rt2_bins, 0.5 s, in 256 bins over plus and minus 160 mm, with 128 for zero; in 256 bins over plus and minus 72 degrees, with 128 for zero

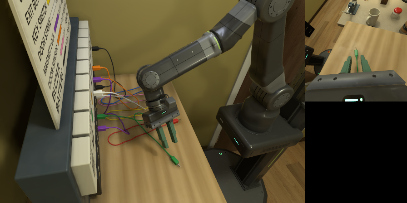R 532 106 71, -20 57 -80, 94 34 0, 28. Camera 746 486 643, -26 -69 -68, -96 29 7

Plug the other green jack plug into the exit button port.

0 127 132 120 128 128 128 191
